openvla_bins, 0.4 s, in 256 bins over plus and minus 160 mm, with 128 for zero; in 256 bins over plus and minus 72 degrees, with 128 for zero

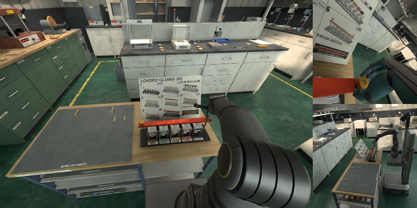R 295 75 654, 0 75 66, 59 -53 61, 29, tips 13 19 105, 18 60 106, 3 60 105. Base. Camera 633, 0 -75 -67

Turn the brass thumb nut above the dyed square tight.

128 129 128 127 87 91 92 128 128 128 128 128 128 128 128 128 128 128 128
